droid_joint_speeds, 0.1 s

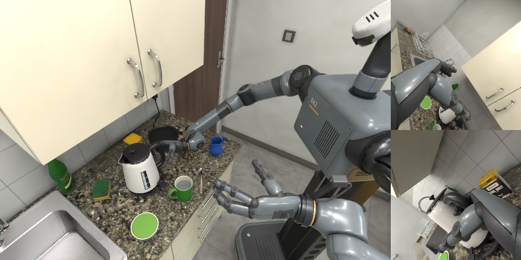R joints 31 48 -54 65 -121 -27 -86, 689 -167 153, 53 85 -1, 85 -53 1, 61, tips 22 -18 120, 24 52 106, 6 68 115, -14 65 110. L joints -25 47 28 142 -107 29 -99, 446 192 467, 49 -87 -2, -87 -49 1, 96, tips 17 13 122, 29 -106 124, 6 -107 125, -18 -107 121. Torso joints 842. Camera 571 486 872, -6 -75 -66, -100 8 0

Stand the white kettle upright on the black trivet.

[0.00, 0.00, 0.00, 0.00, 0.00, 0.00, 0.00, 0.38, 0.000, 0.000, 0.000, -0.003, -0.028, -0.002, 0.000, -0.037, 0.004, 0.003, -0.035, 0.003, 0.00, 0.00, 0.00, 0.00, 0.00, 0.00, 0.00, 0.00, 0.000, 0.000, 0.000, 0.000, 0.000, 0.000, 0.000, 0.000, 0.000, 0.000, 0.000, 0.000, 0.000]
